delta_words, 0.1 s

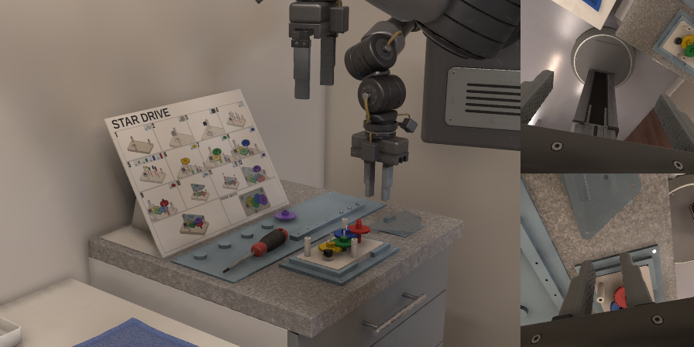R 242 496 1520, 0 100 0, 75 0 -66, 28. L 81 199 1132, 0 100 0, 37 0 93, 110. Camera 593, 0 29 96, 100 0 0

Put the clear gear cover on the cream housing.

R right 23 down 16 away 40 cw 2 L left 1 near 1
